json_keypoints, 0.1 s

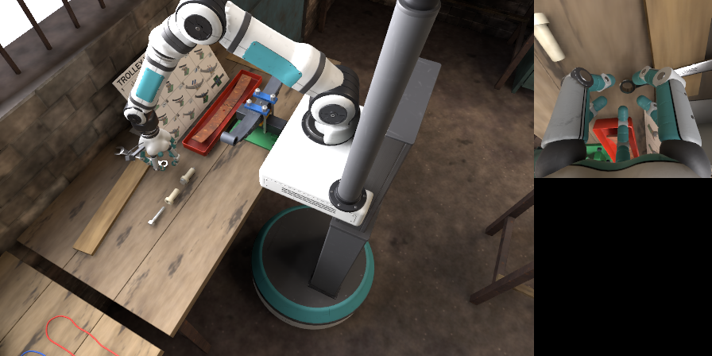R 566 163 896, -5 -1 -100, 41 -91 -1, 47, tips 0 -32 146, 34 -11 146, 19 26 146, -18 25 146, -34 -11 146. Base. Camera -76 649 1923, 24 -48 -85, -90 -44 0
{"arm": {"points": [571.4, 163.8, 1016.0, 551.9, 193.4, 896.5, 579.3, 131.8, 895.8], "thumb": [0.0, -32.2, 146.1], "index": [34.2, -11.3, 146.4], "middle": [18.5, 25.7, 146.1], "ring": [-18.4, 25.3, 145.8], "little": [-33.8, -10.8, 146.1]}, "base": [0.0, 0.0, 0.000]}

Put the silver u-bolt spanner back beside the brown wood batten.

{"arm": {"points": [571.4, 163.9, 1016.0, 550.9, 195.9, 896.5, 580.4, 129.3, 895.8], "thumb": [0.0, -34.1, 146.6], "index": [32.4, -10.9, 147.1], "middle": [19.6, 27.7, 146.7], "ring": [-20.1, 27.5, 146.3], "little": [-32.7, -10.4, 146.8]}, "base": [0.0, -0.2, 0.000]}
